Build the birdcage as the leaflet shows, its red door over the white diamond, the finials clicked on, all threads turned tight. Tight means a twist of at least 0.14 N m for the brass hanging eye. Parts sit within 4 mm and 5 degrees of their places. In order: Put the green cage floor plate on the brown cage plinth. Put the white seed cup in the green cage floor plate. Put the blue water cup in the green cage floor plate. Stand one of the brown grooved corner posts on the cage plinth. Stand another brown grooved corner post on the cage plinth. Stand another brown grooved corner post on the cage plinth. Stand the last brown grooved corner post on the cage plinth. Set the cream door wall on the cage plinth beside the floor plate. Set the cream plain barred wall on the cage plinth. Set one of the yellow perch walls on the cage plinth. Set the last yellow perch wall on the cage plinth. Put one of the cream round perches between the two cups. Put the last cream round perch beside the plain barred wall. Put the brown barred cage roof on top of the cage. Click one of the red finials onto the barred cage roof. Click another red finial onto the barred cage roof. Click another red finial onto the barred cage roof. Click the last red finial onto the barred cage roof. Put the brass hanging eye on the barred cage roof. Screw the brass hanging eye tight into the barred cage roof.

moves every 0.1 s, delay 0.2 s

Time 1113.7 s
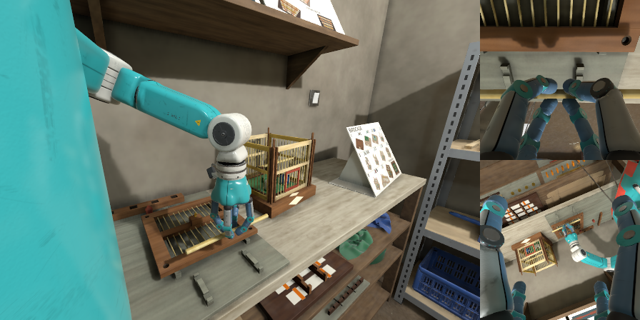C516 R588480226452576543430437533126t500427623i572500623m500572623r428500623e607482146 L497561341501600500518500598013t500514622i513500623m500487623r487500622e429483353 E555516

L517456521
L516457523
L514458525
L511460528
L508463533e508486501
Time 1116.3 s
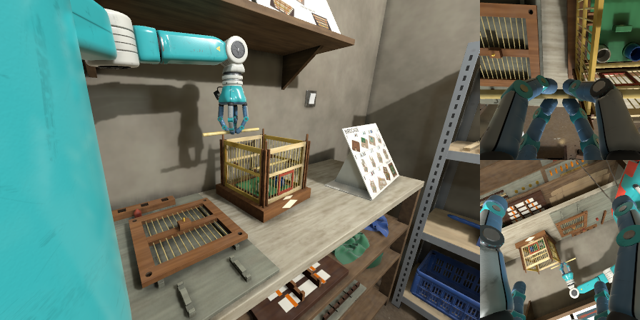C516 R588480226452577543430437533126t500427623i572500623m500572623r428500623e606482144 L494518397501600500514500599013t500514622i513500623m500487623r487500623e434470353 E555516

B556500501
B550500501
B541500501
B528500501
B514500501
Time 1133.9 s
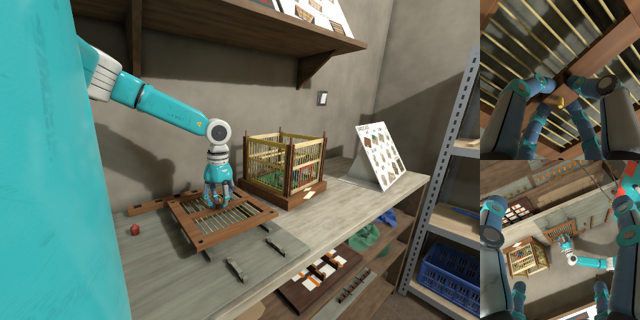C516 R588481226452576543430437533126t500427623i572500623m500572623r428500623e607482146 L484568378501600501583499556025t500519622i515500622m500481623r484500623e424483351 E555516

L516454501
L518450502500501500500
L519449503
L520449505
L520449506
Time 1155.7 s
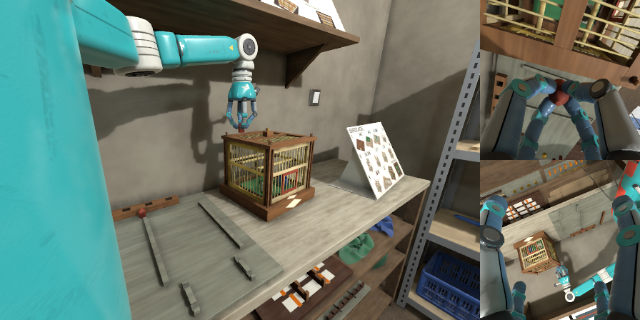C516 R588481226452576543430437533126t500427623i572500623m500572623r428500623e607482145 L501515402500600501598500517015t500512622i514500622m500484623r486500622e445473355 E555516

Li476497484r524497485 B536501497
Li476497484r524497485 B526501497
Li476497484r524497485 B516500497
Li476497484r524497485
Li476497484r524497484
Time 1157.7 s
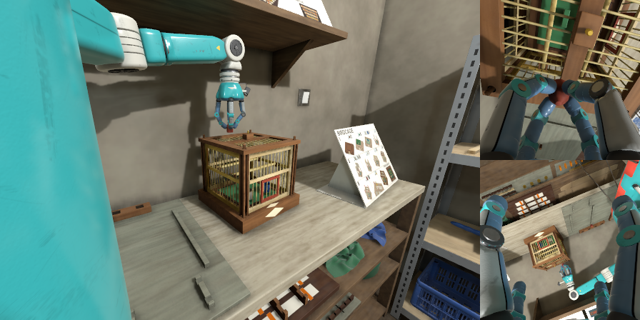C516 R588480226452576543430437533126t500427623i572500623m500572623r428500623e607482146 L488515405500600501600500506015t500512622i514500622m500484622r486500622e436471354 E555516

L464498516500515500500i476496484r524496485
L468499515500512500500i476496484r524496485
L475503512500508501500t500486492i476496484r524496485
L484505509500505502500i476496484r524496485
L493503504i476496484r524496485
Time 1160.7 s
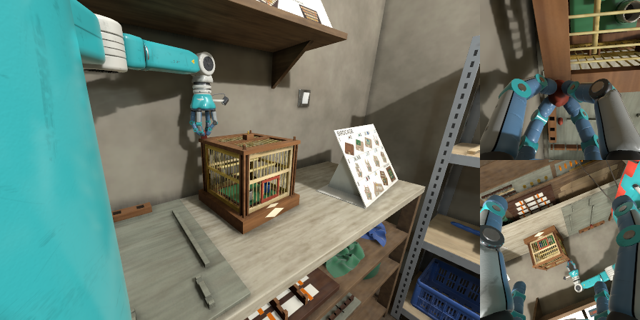C515 R588481226452576543430437533126t500427623i572500623m500572623r428500623e607482146 L468522415500600502598501481014t500512622i514500621m500484622r486500622e430472353 E555516

L499504500
L499500500
L499497500
L499496500
hold
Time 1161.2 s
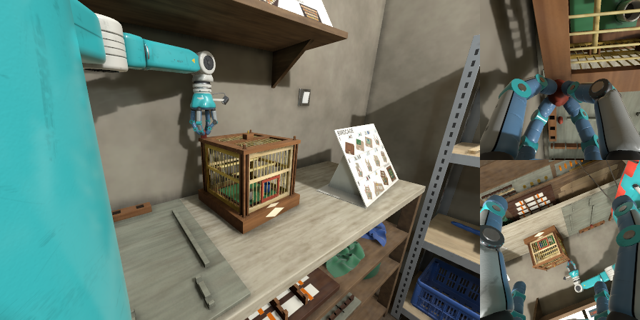C516 R588480226452576543430437533126t500427623i572500623m500572623r428500623e607482146 L468522415499600501598501481014t500511621i514500622m500484622r486500622e430471353 E555516

hold
hold
hold
Lt500484490i476500484m500526484r524500484
L499498499t500497498i495500498m500505498r505500498
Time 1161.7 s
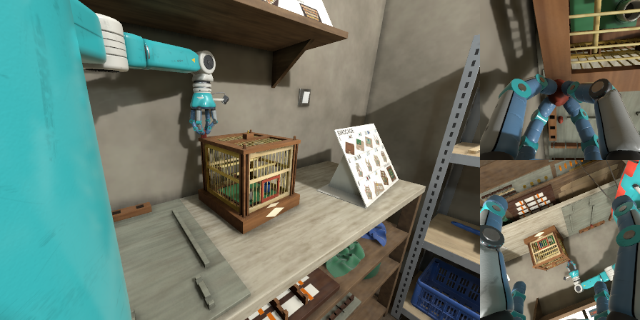C516 R588480226452576543430437533126t500427623i572500623m500572623r428500623e607482146 L468522415499600501598501481014t500511621i514500622m500484622r486500622e430471353 E555516

L499500499t500501500i501500500m500499500r499500500
L500498499t500502500i502500500m500498500r498500500
L501487498500501500500t500503499i503500499m500497499r497500499
L503478494500502500500t500507500i506500500m500495500r494500500
L513482480500505500500t500509501i507500501m500494500r493500501
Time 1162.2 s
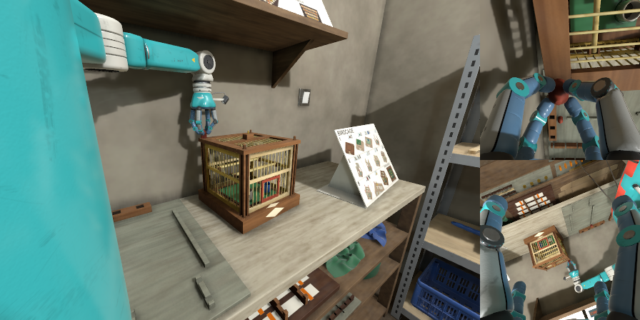C516 R588480226452576543430437533126t500427623i572500623m500572623r428500623e607482146 L468521415499600501598501481019t500514622i516500622m500481623r483500622e430471353 E555516

L523493466500509500500i506500501r494500501
L527499460500510500500t500505501i504500501
L528499458499510500500
L528499458499508500500r499500500
L527499458499507500500i501500500r499500500
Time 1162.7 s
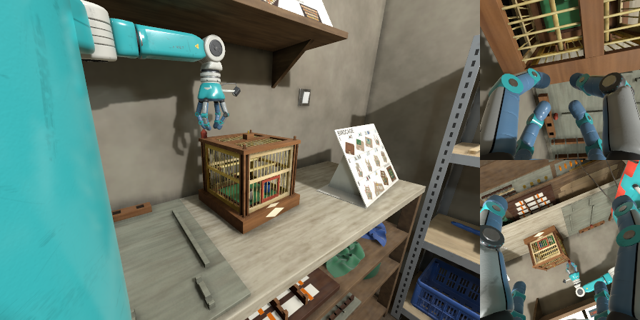C516 R588480226452576543430437533126t500427623i572500623m500572623r428500623e607482146 L480516398499600501594501466035t500524623i524500623m500475623r476500623e425467351 E555516

L527499458500505500500
L527499457500504500500
L526500457499504500500
L524503457499504500500
L521510458500506499500
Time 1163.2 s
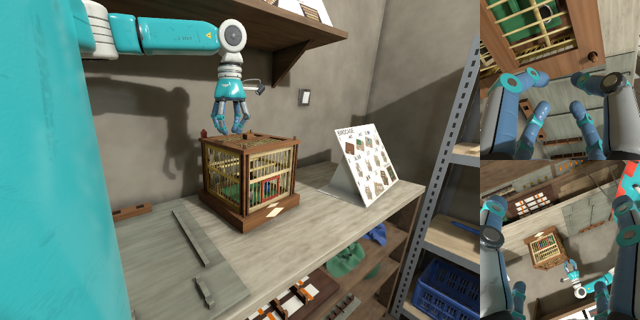C516 R588480226452576543430437533126t500427623i572500623m500572623r428500623e607482146 L496516374499600501590502456036t500525623i525500623m500475623r475500623e427467352 E555516

L517517458500507499500
L511525460499508500500
L507531464499510500500
L502537468500511500500
L498540471500511500500e503513501
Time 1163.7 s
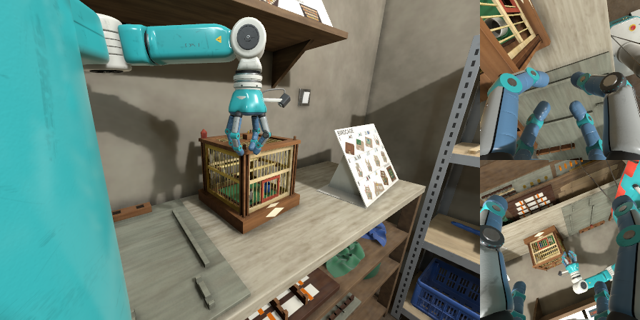C516 R588480226452576543430437533126t500427623i572500623m500572623r428500623e607482146 L504527352499600501583501444036t500525623i525500623m500475623r475500623e432473354 E555516

Re500501500 L496541473499511500500e501515501
L495541474500511500500
L494542474500511500500
L495542474500511499500
L495541475500511499500
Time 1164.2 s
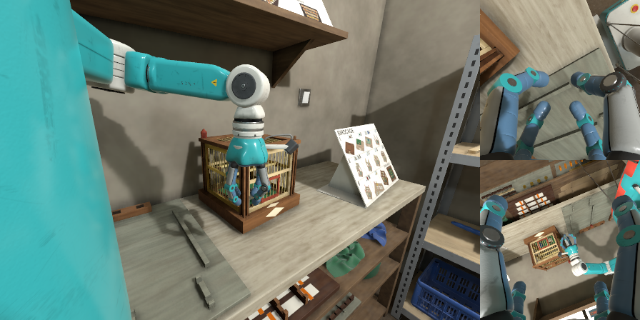C516 R588480226452576543430437533126t500427623i572500623m500572623r428500623e607482146 L502551338499600501569502428036t500525623i525500623m500475623r475500623e434484354 E555516

L495538477500510500500
L496531480500508500500
L497522485500506500500
L498511492500504500500
L499503497
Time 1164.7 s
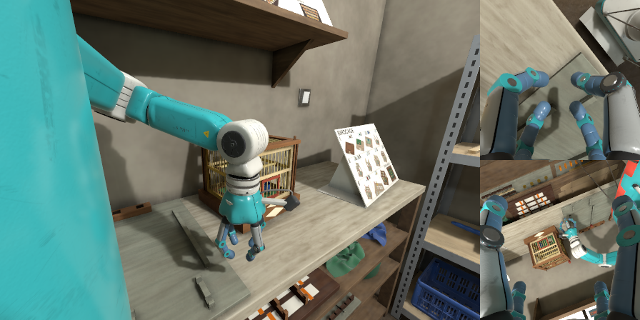C516 R588480226452576543430437533126t500427623i572500623m500572623r428500623e607482146 L500570326499600501556501417036t500525623i525500623m500475623r475500623e436497353 E555516

hold
hold
hold
B496500499
B489500499
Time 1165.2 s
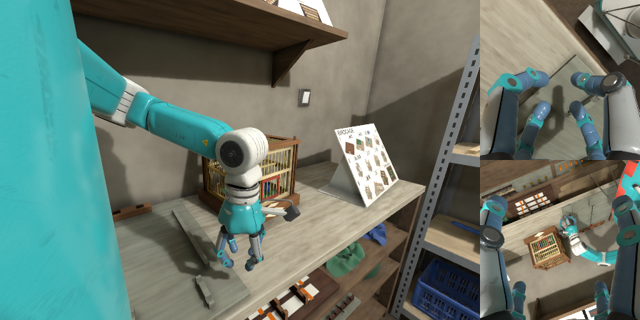C516 R588480226452576543430437533126t500427623i572500623m500572623r428500623e607482146 L500571325500600501555501416036t500525623i525500623m500475623r475500623e436497352 E555516

B482500498
B475500497
B468501496
B460501495
B454501495
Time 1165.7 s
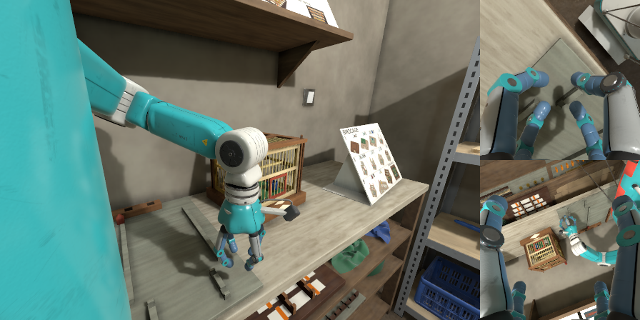C516 R588480226452576543430437533126t500427623i572500623m500572623r428500623e607482145 L500571325499600501555501416036t500525623i525500623m500475623r475500623e436497352 E555516

B449501495
B443501494
B439501495
B435501496
B432501496
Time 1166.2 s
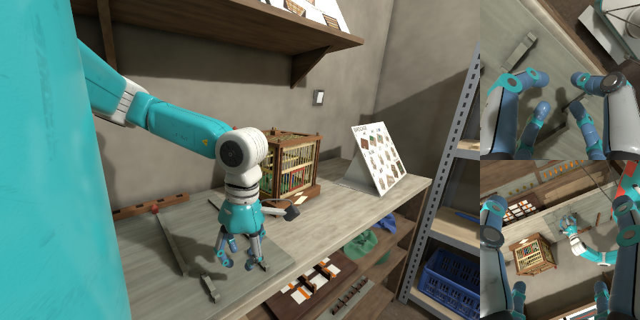C516 R588480226452576543430437533126t500427623i572500623m500572623r428500623e607482145 L500571325499600501555501416036t500525623i525500623m500475623r475500623e436497352 E555516

B430501496
B429501496
B429501497
B429501498
B431501498
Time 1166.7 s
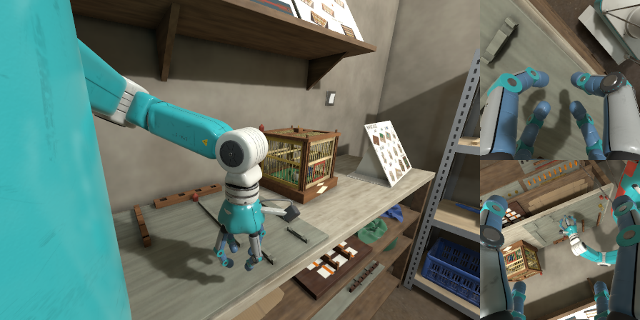C516 R588480226452576543430437533126t500427623i572500623m500572623r428500623e607482145 L500571325499600501555501416036t500525623i525500623m500475623r475500623e436497352 E555516

B433501498
B437500499
B441500499
B445500499
B450500498
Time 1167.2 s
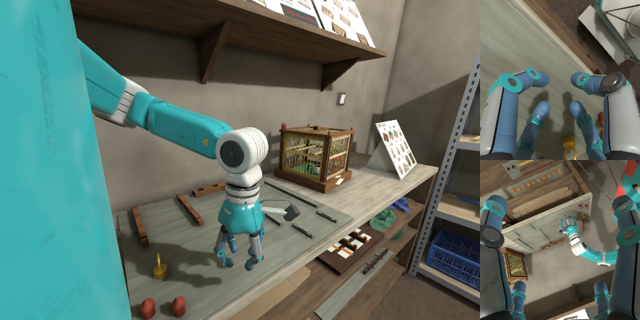C516 R588480226452576543430437533126t500427623i572500623m500572623r428500623e608482146 L500571326500600501555501416036t500525623i525500623m500475623r475500623e437497353 E555516

B457500498
B463500498
B470500498
B477500498
B485500499
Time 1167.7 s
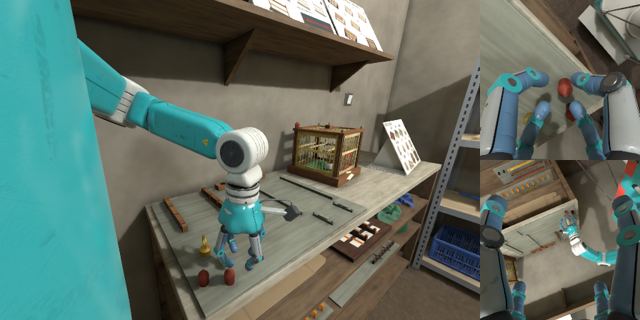C516 R588480226452576543430437533126t500427623i572500623m500572623r428500623e609482147 L500571326500600501555501416036t500525623i525500623m500475623r475500623e438497353 E555516

B493500499
hold
hold
hold
hold
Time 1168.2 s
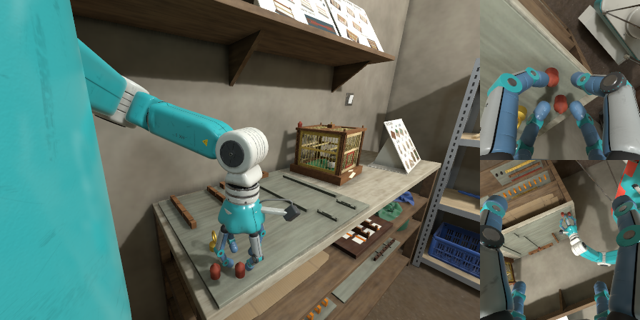C516 R588480226452576543430437533126t500427623i572500623m500572623r428500623e607482146 L500571325499600501555501416036t500525623i525500623m500475623r475500623e436497352 E555516

hold
hold
L497499506500498500500
L494499511500497500500
L495499508
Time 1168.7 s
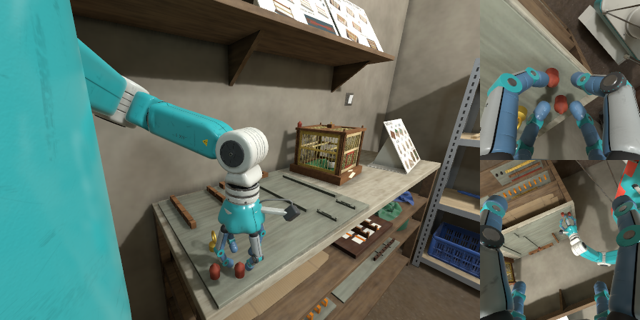C516 R588480226452576543430437533126t500427623i572500623m500572623r428500623e607482146 L500571327499600501556501417036t500525623i525500623m500475623r475500623e436497352 E555516

L498498503
hold
hold
L501505499499500499500
L503512499
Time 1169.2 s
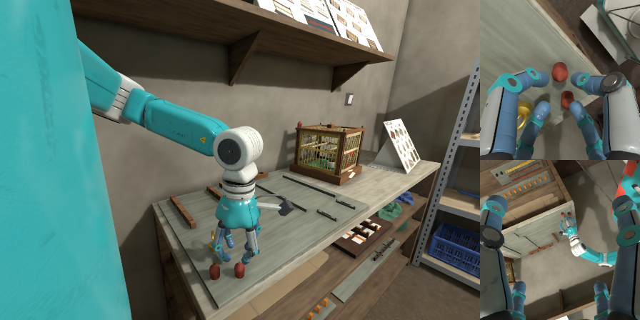C516 R588480226452576543430437533126t500427623i572500623m500572623r428500623e607482146 L499571329499600501557501418036t500525623i525500623m500475623r475500623e434495352 E555516

L502515499499500499500
L500514499
L499513499
L500512499
L500507500
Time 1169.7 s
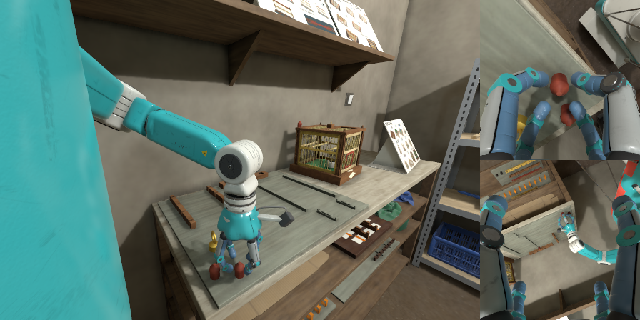C516 R588480226452576543430437533126t500427623i572500623m500572623r428500623e607482146 L500578329501600500557499418036t500525623i525500623m500475623r475500623e435500351 E555516

hold
hold
hold
Lt500496500i496500500m500503500r504500500
Li495500500m500504500
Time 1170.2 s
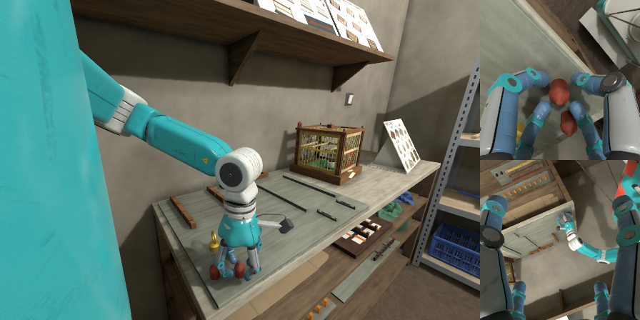C516 R588480226452576543430437533126t500427623i572500623m500572623r428500623e607482146 L500580329501600500557499418036t500525623i525500623m500475623r475500623e435501351 E555516

Lt500495500r504500500
Lt500495500i495500500m500504500r505500500
Lt500496500i495500500m500504500
Lt500495500i495500500m500504500r505500500
Lt500495500i495500500m500504500r505500500
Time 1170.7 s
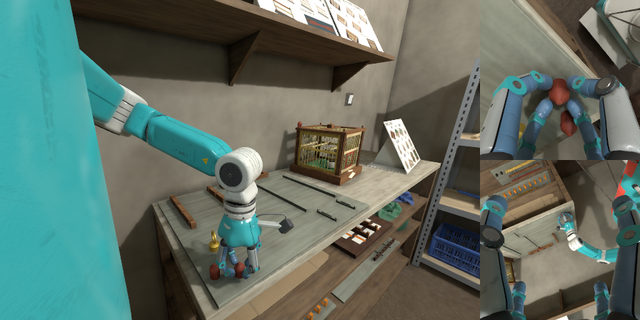C516 R588480226452576543430437533126t500427623i572500623m500572623r428500623e607482146 L500580329501600500557499418024t500518623i518500623m500480623r481500623e435501351 E555516

Lt500495500i495500500m500504500r505500500
Lt500499500i499500500m500501500r501500500
Lt500493496i488500494m500510495r511500494
Lt500486492i479500487m500520489r521500488
Lt500482488i473500481m500526483r527500482
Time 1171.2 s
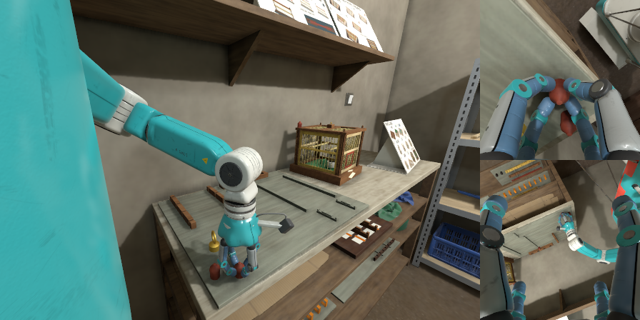C516 R588480226452576543430437533126t500427623i572500623m500572623r428500623e607482146 L500580329501600500557499418018t500514623i516500624m500483623r484500624e435501351 E555516

L499498499t500483489m500525484
L499490499t500484490i474500483
L500482500
L500479500
L500479501
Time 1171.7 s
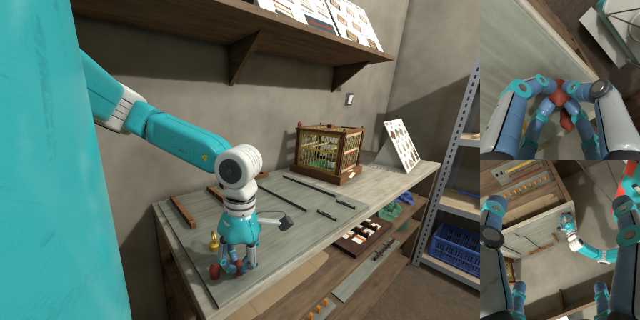C516 R588480226452576543430437533126t500427623i572500623m500572623r428500623e607482146 L500577329501600500557499418015t500512622i514500622m500484622r485500622e435499352 E555516

L504480509
L509479520
L513475529
L515471534
L516469537
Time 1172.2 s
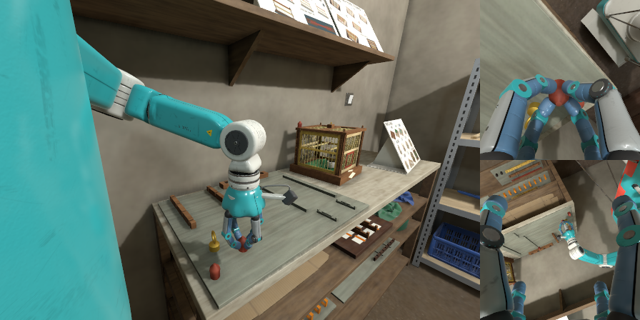C516 R588480226452576543430437533126t500427623i572500623m500572623r428500623e607482146 L503565336501600500557499418015t500512622i514500622m500484622r485500622e435492353 E555516

L517468537
L517468537
L516468536
L516467536
L516467536t500485491i475499484m500526484r525499484
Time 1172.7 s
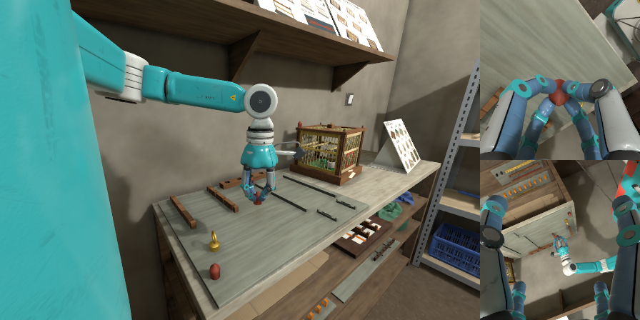C516 R588480226452576543430437533126t500427623i572500623m500572623r428500623e607482146 L512548357501600499557499418015t500512622i514500622m500484622r485500622e440485355 E555516

L516467537
L516467537i475499484r525499484
L516467537i475499484r525499483
L516467536i475499484r525499483
L515469536i475499484m500526483r525499483
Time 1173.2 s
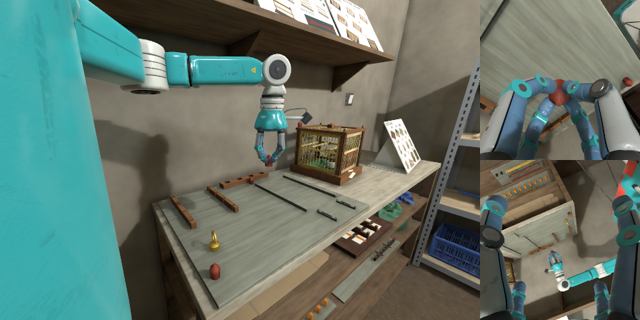C516 R588480226452576543430437533126t500427623i572500623m500572623r428500623e607482146 L522531377501600499557499418015t500512622i514500622m500484622r485500622e452481356 E555516

L514471535i475499484r525499484
L511476529i475499484r525499484
L508481521i475498484r525498484
L504489512i475498484r525498484
Li475498484r525498484
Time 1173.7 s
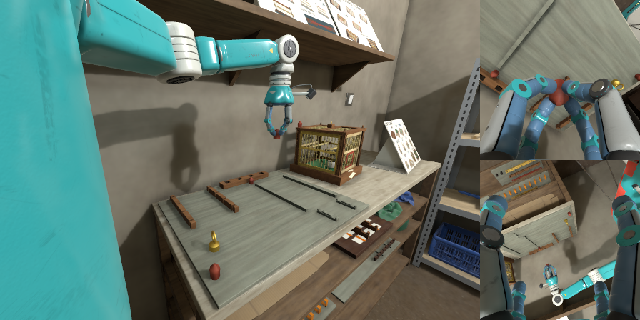C516 R588480226452576543430437533126t500427623i572500623m500572623r428500623e607482146 L529517394500600499557499418015t500512622i514500622m500484622r485500622e469475354 E555516

Li475498484r525498484
L499499499i475498484r525498484
Li475498484r525498484
Li475498484r525498483 B504500499
Li475498484r525498483 B513500499
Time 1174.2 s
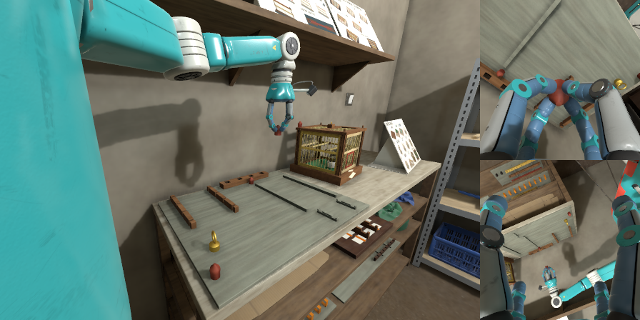C516 R588480226452576543430437533126t500427623i572500623m500572623r428500623e607482146 L529517395500600500557499418015t500512622i514500622m500484622r485500622e471474354 E555516

Li475498484r525498483 B523500499
L502501502i475498484r525498483 B532500499
Li475498484r525498484 B540500499
Li475498484r525498484 B548500499
Li475498484r525498484 B555500499
